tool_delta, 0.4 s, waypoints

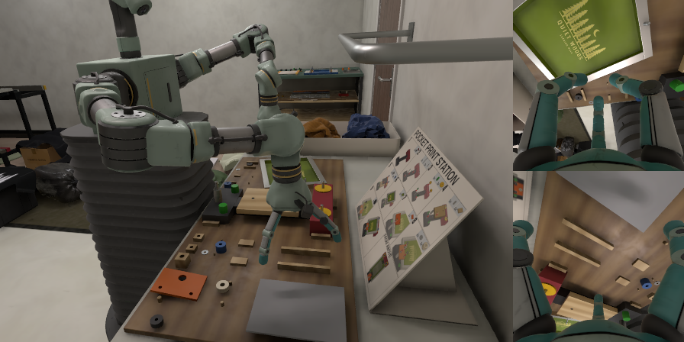R 56 424 606, 5 100 -1, -98 5 21, 142, tips 0 -97 137, 84 48 137, -84 48 138. L 33 380 1143, 0 100 0, 14 0 -99, 39, tips 0 27 147, 24 -14 146, -24 -14 146. Base. Camera 521, -2 39 92, 100 6 0

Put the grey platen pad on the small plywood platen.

R609474526495500500500t500500500i500501500m500500500 L500500500500500500499t500500500i500500500m500500500 B500500500
